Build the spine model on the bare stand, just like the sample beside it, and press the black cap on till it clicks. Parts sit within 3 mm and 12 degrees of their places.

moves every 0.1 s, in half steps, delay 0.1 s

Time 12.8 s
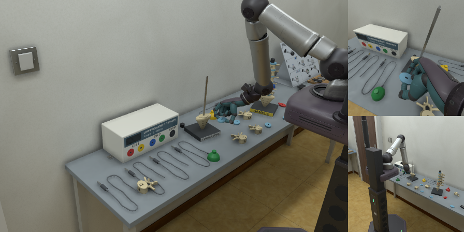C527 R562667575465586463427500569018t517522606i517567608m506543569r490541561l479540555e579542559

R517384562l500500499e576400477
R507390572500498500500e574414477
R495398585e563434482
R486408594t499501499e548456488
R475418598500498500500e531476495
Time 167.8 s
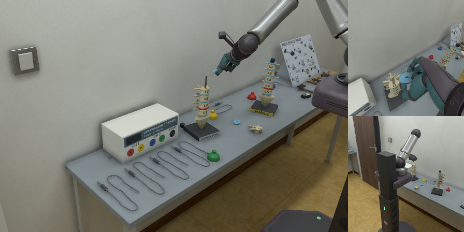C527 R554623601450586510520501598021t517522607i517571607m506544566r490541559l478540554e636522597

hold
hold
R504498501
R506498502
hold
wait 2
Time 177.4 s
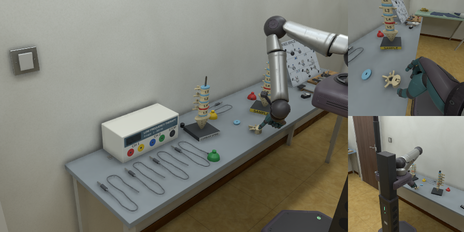C527 R619687601465585540576500565039t515510625i515584625m506544574r490540566l479539560e614573608

R484538518500502500500
R484538518
R486532519
R489524515
R493514513
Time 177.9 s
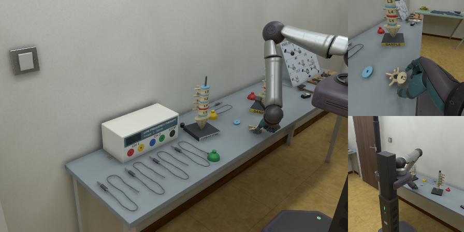C527 R615695605466585541577500564039t515510625i515584625m506544574r490540566l479539560e613578609

R498508506
hold
hold
Rt500505500i500494500
Rt500511500i500488500
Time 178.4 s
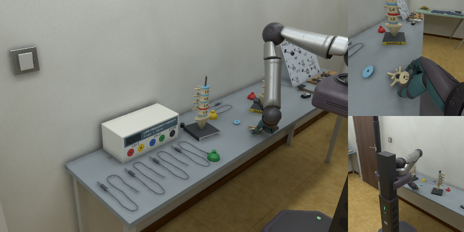C527 R614697606466585541577500564039t515510625i515584625m506544574r490540566l479539560e613580609

Rt500511500i500488500
Rt500510500i500488500
Rt500509500i500495500
Rt500502499i500496499
Rt500507498i501492498m500500497r500500497l500500498
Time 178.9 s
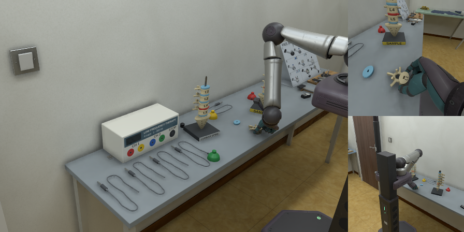C527 R614697606466585541577500564023t515520625i515573626m506544574r490540566l479539560e613580609

Rt501510497i502487497l501500497
Rm500500497r500500497
Rt501513497i501487497m500500497r500500497l501501497
Rt501513498m500500497r500500497
Rm500500497l500500498
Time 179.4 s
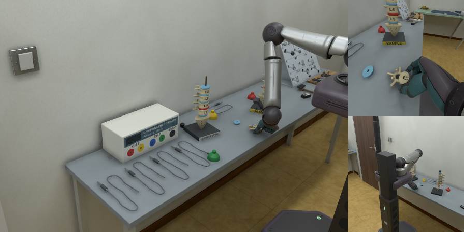C527 R614697606466585541577500564023t515520624i515571625m506544570r490540562l479540556e613580609

Rm500500497r500500497l500500498
hold
Rm500500497r500501497l500501498
R501492498
R500482500t500513498m500500497l500501498
R500468500
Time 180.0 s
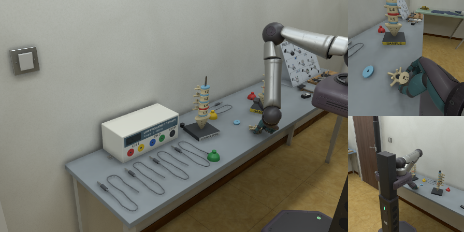C527 R614697606466585541577500564023t515520624i515571625m506544566r490541558l479540553e613579609

R494456501m500501498r499501499
R484438501500502500500
R469424502
R452410502r500501499l500501499
R436406503502502501500e521418495
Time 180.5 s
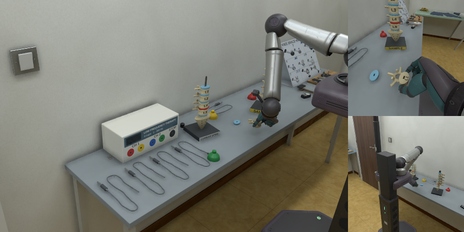C527 R611686606466585541577500564023t515520624i515571625m506545563r490542557l478541551e615569609

R426404503502504501500
R420408504
R419410503502504501500
R418412500
R419410493502504501500
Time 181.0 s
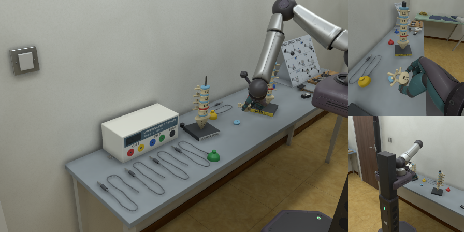C527 R596667607467585542578500562023t515520624i515571625m506545563r490542556l478542551e620551607

R421408487
R425408478500504503500
R430406471502504504500e500468473
R436406459503504502500
R442406450502504501500
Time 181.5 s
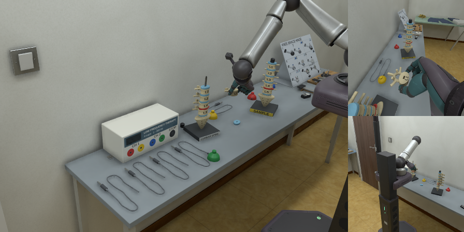C527 R576644603467584544580500560023t515520624i515571625m506545563r490542556l478542551e621541601

R448408442502504501500
R450410439502504501500
R453418446502504501500
R453430463502504501500e487484456
R458454489e489486460
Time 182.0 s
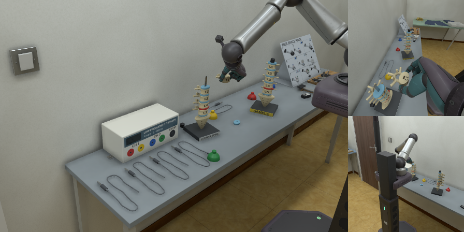C527 R564625592468583546582500557023t515520624i515571625m506545563r490542556l478542551e619536591

R469476509e492492474
R482490514
hold
hold
hold
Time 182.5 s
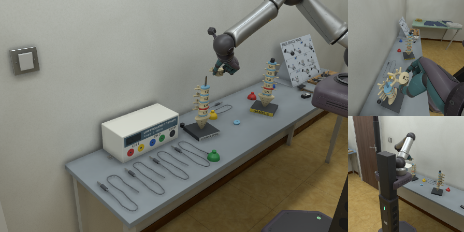C527 R556618591469583547583499556023t515520624i515571625m506545563r490542556l478542551e617534586

R489500512502498501500
R474502528
R459506542500496500500
R453508548500494500500
R457510543
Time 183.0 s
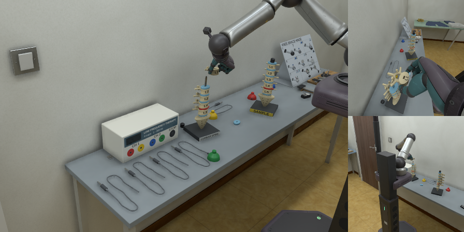C527 R551619596468583546582499557023t515520624i515571625m506545563r490542556l478542551e616536587

R464510536502494501500
R479510522
R491510513
R499510504
R502510501
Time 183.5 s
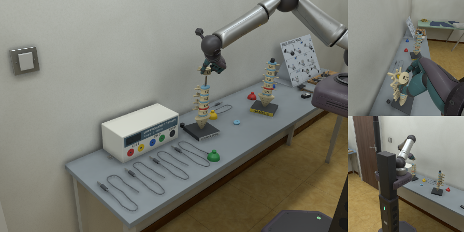C527 R544621602467582546580499560023t515520624i515571625m506545563r490542556l478542551e613540588

R503510500
R503508500
R503510500
R503510500
hold
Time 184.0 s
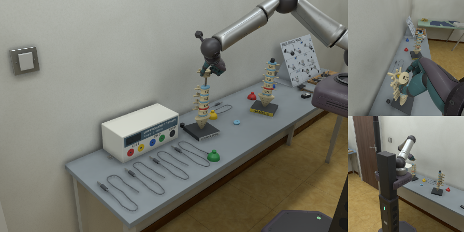C527 R544624602467582546580499560023t515520624i515571625m506545563r490542556l478542551e612542588

hold
hold
R504498501
Rt499513497i502487497r500501500
R504502501
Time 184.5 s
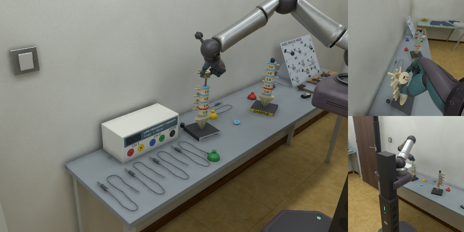C527 R544625602467582546580499560023t515520624i515571625m506545563r490542556l478542551e612542588

R503508500
R503516500
R503524500
R503530500
R503534500
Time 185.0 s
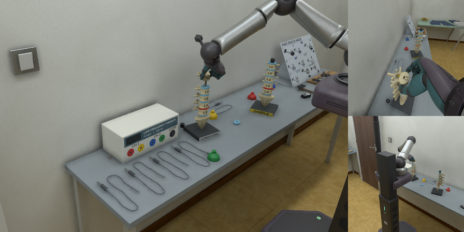C527 R544629602467582546580499560023t514520624i515571625m506545563r490543556l478542551e611544588

R503534500
R503528500
R503520500
R506512499
R504506501t502513498
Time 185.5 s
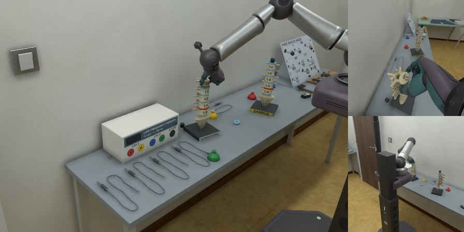C527 R544635602467582546580499560023t514520624i515571625m506545563r490543556l478542551e609548588

hold
hold
R503498500
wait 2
Rt500507499i501494499
Rt499500500i500499500
Rt500498500i500502500
Rt500496500i500504500
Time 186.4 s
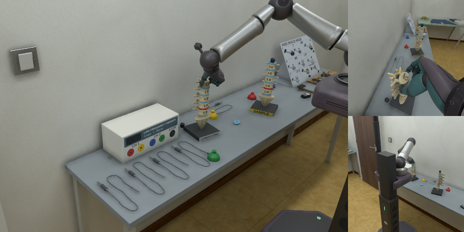C527 R544636602467582546580499560025t515519624i515572625m506545563r490543556l478542551e609548588

Rt500491500i500510500m500499503r500499502l500499501
Ri500510500m500499507r500500504l501497503
Rt500495500i500507500m500498507r500499504l500498504
Ri500502500m500499507r500498506l501498506
Rt500501500m500500505r500498505
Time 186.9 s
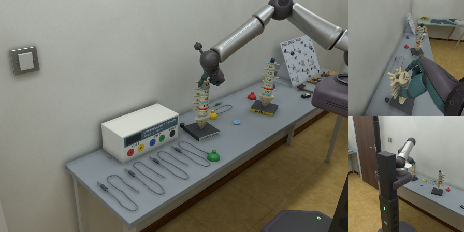C527 R544636602467582546580499560038t514510624i515583625m506543569r490542560l478540554e609548588

Rr500500503l501500504
R505496496m500501502r500500502l500500502
R510494490r500500502l500500502
R518490479
R528484468
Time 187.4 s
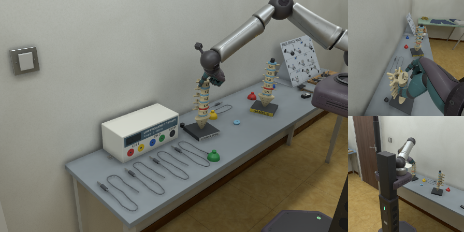C527 R545635601467582546580499560037t514511624i515582625m506544574r490541565l478539559e609548588

R537476455r500499501
R543468447
R543466445
R540466452
R529474464
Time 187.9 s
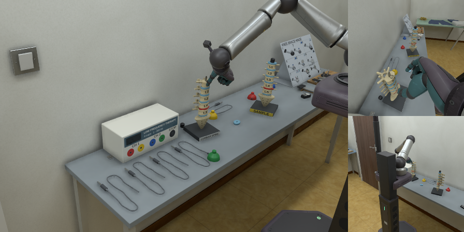C527 R552630592466582546580499560037t514511624i515582625m506544574r490540566l478539560e612542586

R519484481
hold
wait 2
Rt500499500i500501500
Rt500494501i500507501
Rt500486501i500515501
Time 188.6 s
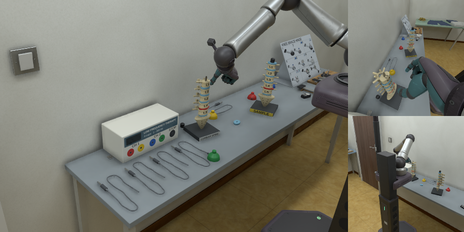C527 R555627587467582546580499560038t514511624i515583625m506544574r490540566l478539560e613538585

Rt500481499i500519499
Rt501483498i501516498
hold
hold
hold
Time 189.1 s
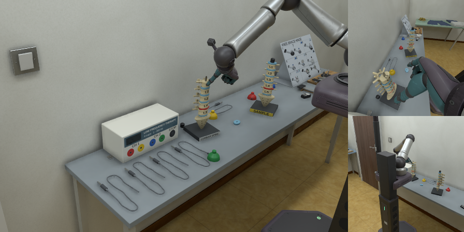C527 R555627587467582546580499560070t515489623i515604624m506544574r490540566l478539560e613539585

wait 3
R508506506500494500500t500515501i500489501
R517514515500488500500t500516500i500488501
R527526527500478500500t500514499i500487501
R534534535497470500500t499509494i499488490
R541542542497464500500t500511487i499488485
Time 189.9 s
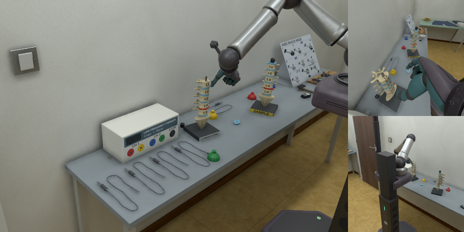C527 R557630590464582544576499565050t516503624i516592625m506544574r490540566l478539560e615537587

R546548546498460499500t501510486i501490485
R548552547498458499500t500504498i500499500r500500499l500500499e535492543
R548552547498456499500t500500497i501498496r500501500l501500500e536494546
R546550549498456499500t499501496
R548550550500456500500t499502493
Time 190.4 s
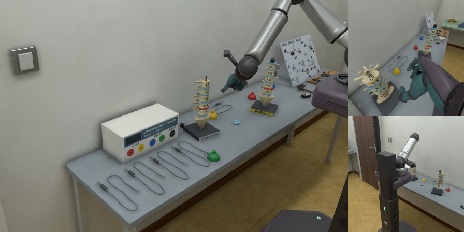C527 R567642600452583527549500587032t516514613i516579612m506544574r490540566l479539559e623534596

R546552549500456500500t500502496
R546552549500456497500
R546552549500458497500t501500500
R546552549500458497500
R546552549500456500500
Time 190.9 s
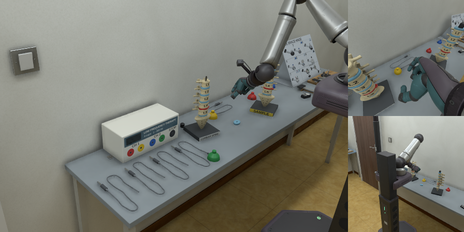C527 R576654611447584510517500599029t516516607i516578608m506544574r490541566l479539560e630535606

R545552550500456500500
R545554550500456500500e558538570
R545556547500456500500e563544570
R542558548500456500500e568550569
R540562547501456498500e571554566
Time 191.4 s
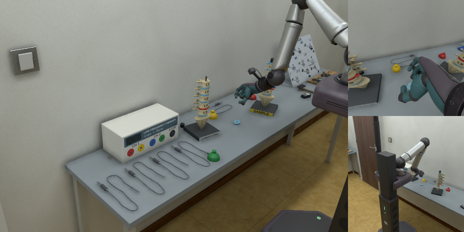C527 R586667621447585491483500599030t516516607i516578608m506544574r490541566l479539560e641542620

R540568547501456498500
R539574545501458498500
R533578539501462498500
R525578530500468500500
R513568517500480500500
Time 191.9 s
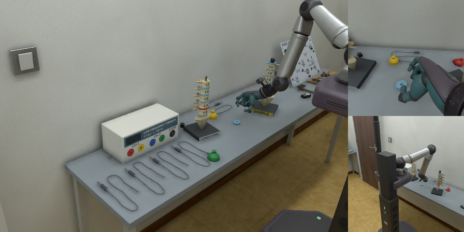C527 R594682630453585476455500589030t516516607i516578608m506544574r490541566l479539560e657557634

R504552505500490500500
R498530499
hold
hold
hold
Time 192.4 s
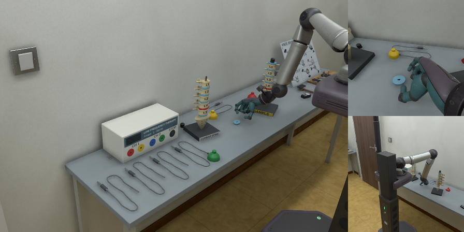C527 R595693632456585472447500585030t516516607i516578608m506544574r490541566l479539560e661568638

hold
hold
R500498497
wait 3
R495506494
R490514490
R482524487
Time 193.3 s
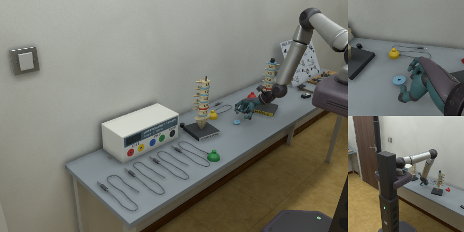C527 R595693632456585472447500585030t516516607i516578608m506544574r490541566l479539560e660568637

R481532486
R481532486
R487530488502502501500
R490522493
R496518495
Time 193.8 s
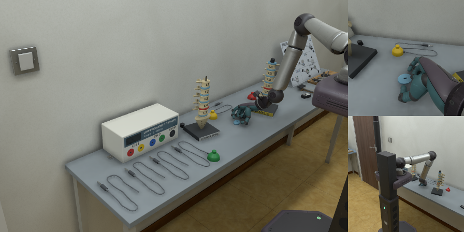C527 R591700629456585472447500585030t516516607i516578608m506544574r490541566l479539560e655574637

R498508499500500500500
hold
hold
hold
Rt501512499i501488500
R501502498
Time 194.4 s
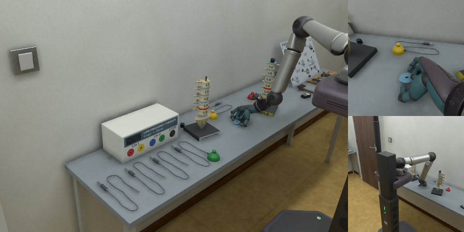C527 R590702629456585472447500585030t517516607i516577608m506544574r490541566l479539560e654577637

Rt501512499i501488500
Rt499501500i500500499
Rt499498499i501497498m500500499r500500498l500500499
Rt499499499m500500497r500500497l500500497
Rt499501499i501494499
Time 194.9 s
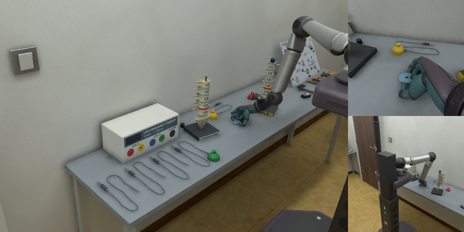C527 R590702629456585473447500585019t517523607i517570608m506544574r490541566l479539559e654577637

Ri500496499m500500497r500500497
Rm500500497r500500497l500500498
Rm500500497l500500498
Rt499502499m500500497r500500497l500501498
Rm500500497l500501498
